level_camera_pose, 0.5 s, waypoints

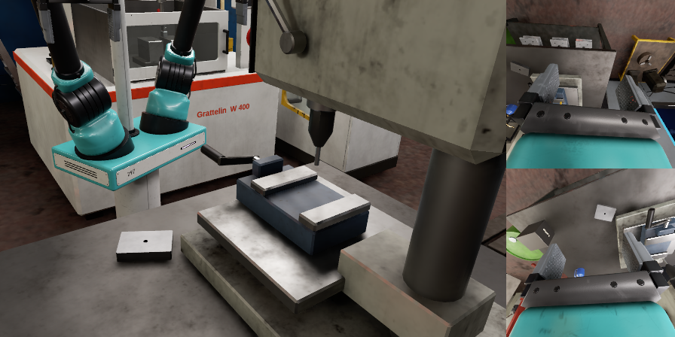R -282 128 767, 0 100 -3, 87 1 49, 94. L 25 138 1169, 0 100 0, 88 0 47, 94. Camera 520, 2 43 90, 100 -5 0
R429532442500600497587501549094 L506534542500600500588500547094

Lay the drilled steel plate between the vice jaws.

R433565437519585451573522565094
